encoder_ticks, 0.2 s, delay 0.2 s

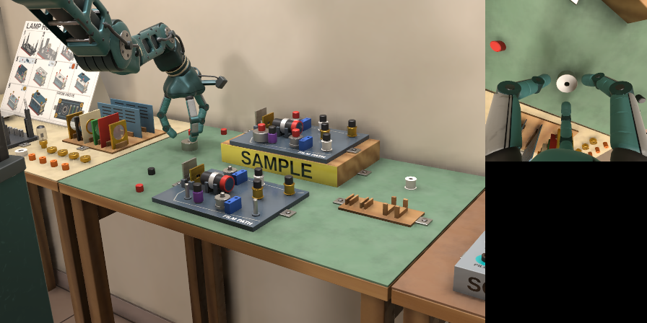R joints -9 44 46 -20 -54 -149, 666 58 42, 0 0 -100, -96 28 0, 58, tips 0 -37 152, 32 19 152, -32 18 152. Torso joints 695. Base. Camera -588 -613 480, 86 37 -35, 37 -93 -6
1949,2551,2568,1822,1428,358,58,0,-37,152,32,19,152,-32,18,152,695,0,0,2048

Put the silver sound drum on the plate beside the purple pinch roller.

1950,2550,2547,1817,1449,368,49,0,-32,152,29,17,152,-28,16,152,695,0,0,2048
